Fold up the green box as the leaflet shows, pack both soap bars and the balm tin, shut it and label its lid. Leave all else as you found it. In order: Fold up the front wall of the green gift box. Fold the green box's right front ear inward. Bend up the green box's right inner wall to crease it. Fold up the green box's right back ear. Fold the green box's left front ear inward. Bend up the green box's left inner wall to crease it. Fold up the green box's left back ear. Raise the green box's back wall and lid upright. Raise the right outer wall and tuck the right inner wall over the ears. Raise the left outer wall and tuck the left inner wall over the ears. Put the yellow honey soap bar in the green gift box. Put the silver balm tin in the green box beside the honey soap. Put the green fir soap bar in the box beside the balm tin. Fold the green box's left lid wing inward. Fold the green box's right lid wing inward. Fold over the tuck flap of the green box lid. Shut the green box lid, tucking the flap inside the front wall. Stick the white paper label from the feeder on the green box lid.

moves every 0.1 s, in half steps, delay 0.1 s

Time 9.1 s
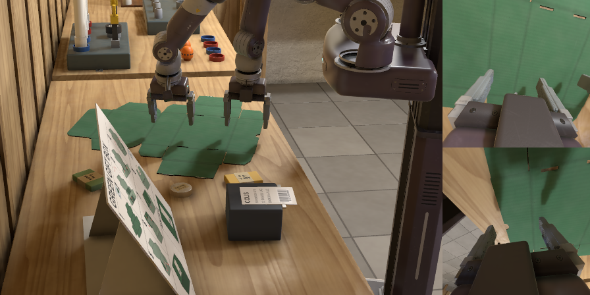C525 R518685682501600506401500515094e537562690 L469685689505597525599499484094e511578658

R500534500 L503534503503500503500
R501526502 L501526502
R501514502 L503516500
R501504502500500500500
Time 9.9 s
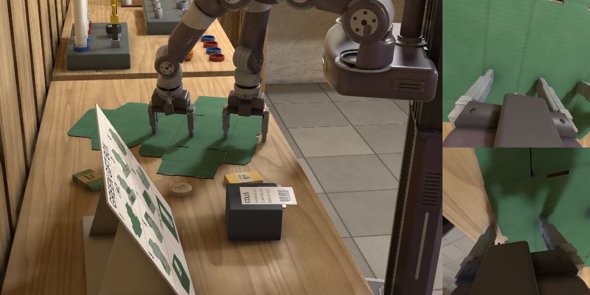C525 R517691682498600506401497516094e536567689 L469691690504597526599500484094e510584658

R491494502501502507500 L503522500
R491498502501502504500
R486500501 L504522499
R481500502 L507522499
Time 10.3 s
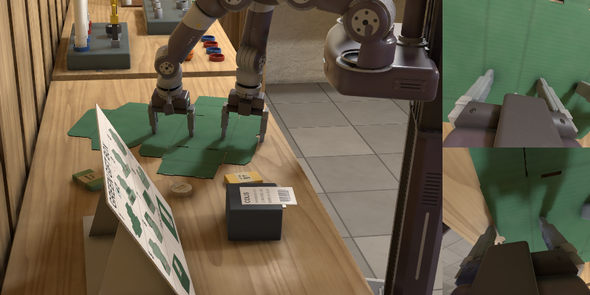C525 R515690683494600507402493516094e538567689 L469691690504597525599500484094e510584658

R483498504 L509522498
R477496501 L512522498
R477494501
R479488499
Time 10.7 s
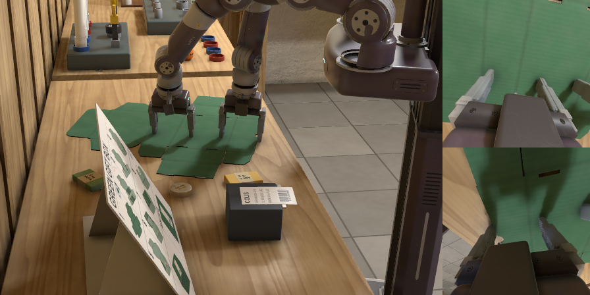C525 R514691683496600508401495516094e536568690 L469691690504597526599500484093e510584658

R482480497
R482474497
R480468498
R476462499
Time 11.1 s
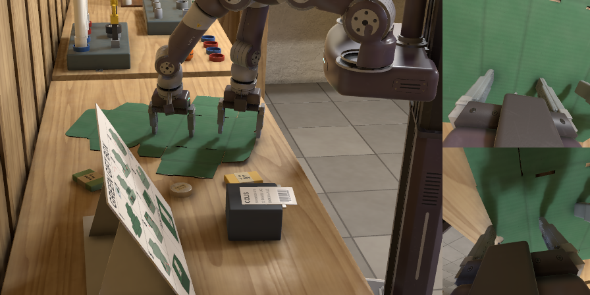C525 R513686684496600507401495516094e536564691 L469691689504597525599501484093e510584658

R472458500
R474462500
R501482504
R531502516
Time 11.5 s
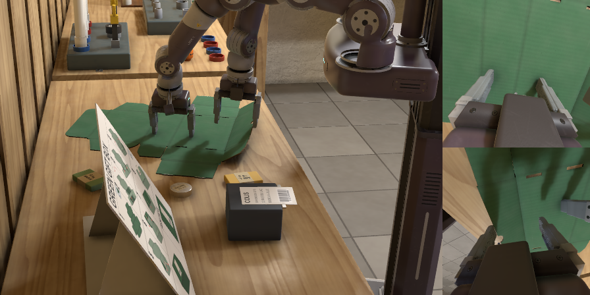C525 R511680684495600507401494516094e538559692 L469691689504597525599500484093e510584658

R544522544
R533532569
R522534575
R515530565
